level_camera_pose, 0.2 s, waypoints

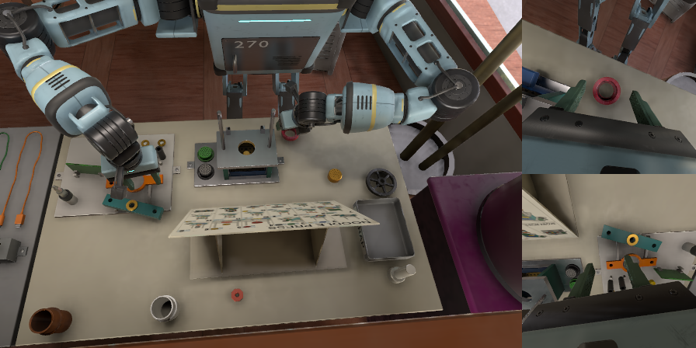R -261 723 327, 0 100 0, -97 0 -25, 54. L 129 813 573, -10 91 41, 97 0 25, 79. Base. Camera 866, 3 90 44, 100 -4 0
R435681332500600500403500475054 L532703393490591541597500525079 B500500500

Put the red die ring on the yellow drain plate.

L532704393
